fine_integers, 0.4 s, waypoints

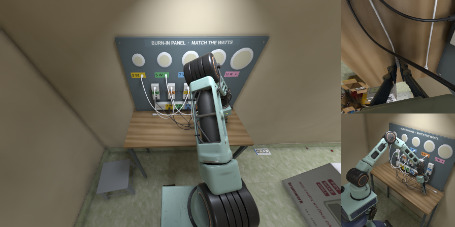R 529 -275 34, 2 -37 -93, 100 6 0, 11. Base. Camera 1 133 684, 69 -1 -72, -2 -100 0
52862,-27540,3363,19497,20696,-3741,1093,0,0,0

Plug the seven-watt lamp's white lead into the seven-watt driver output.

44259,-27743,11556,14310,24177,-2712,0,-1,0,0
